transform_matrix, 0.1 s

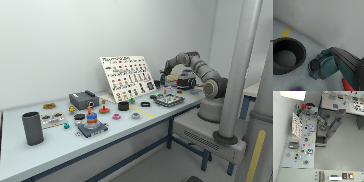R 639 -280 13, 0 0 -100, 87 -50 1, 36, tips 13 13 105, 21 61 106, 5 62 105. Base. Camera -228 772 314, 74 -62 -27, -64 -77 2
matrix: 0.501 0.865 0.004 0.639 0.865 -0.501 -0.003 -0.280 0.000 0.005 -1.000 0.013; gripper: 0.036; thumb: 0.013 0.013 0.105; index: 0.021 0.061 0.106; middle: 0.005 0.062 0.105
base: 0.000 0.000 0.000

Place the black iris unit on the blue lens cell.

gripper: 0.020; thumb: 0.013 0.024 0.103; index: 0.019 0.058 0.105; middle: 0.005 0.057 0.104
